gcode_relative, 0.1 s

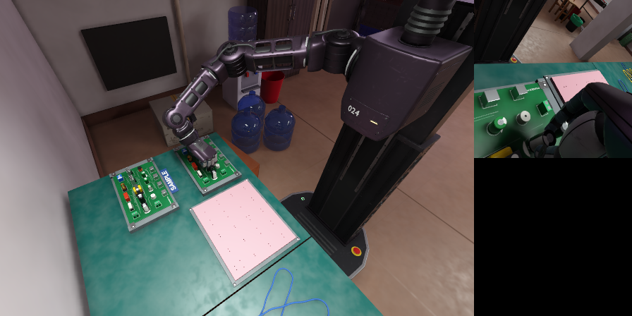R 462 -272 39, 0 -1 -100, -50 87 -1, 7, tips 13 25 104, 14 50 105, 6 38 53, -9 36 47, -18 35 42. Base. Camera 682 225 640, -39 -57 -73, -83 56 1

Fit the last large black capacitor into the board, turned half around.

G91 G1 X-0.2 Y0.3 Z-1.9 A0.0 B0.0 C0.0 S0.0
